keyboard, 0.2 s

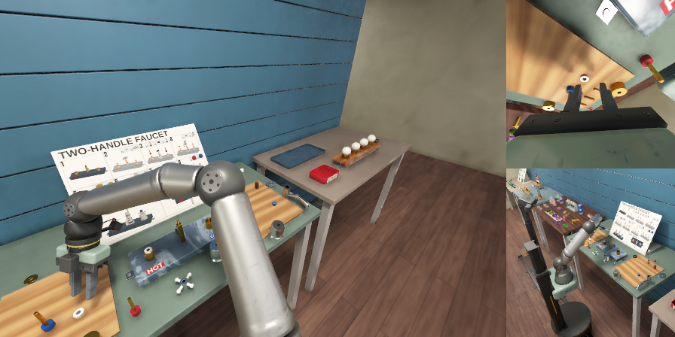R -432 523 290, -8 91 -41, 98 0 -19, 34. Base. Camera 595, 0 49 87, 100 0 0

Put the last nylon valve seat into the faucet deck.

> a14 f13 s18
